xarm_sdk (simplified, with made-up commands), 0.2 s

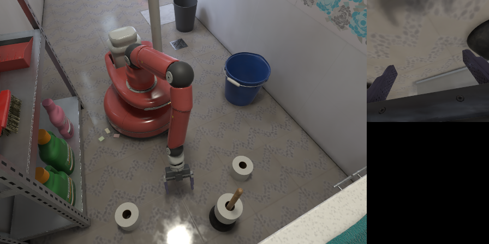R 626 -52 139, 54 -16 -83, 29 96 1, 110. Camera 956 -221 1245, -50 27 -82, 46 89 1
arm.set_servo_cartesian([625.8, -51.8, 138.7, 179.5, 33.9, 162.9])
arm.set_gripper_position(850)

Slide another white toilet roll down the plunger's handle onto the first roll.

arm.set_servo_cartesian([585.8, -93.9, 122.9, 179.6, 33.9, 155.4])
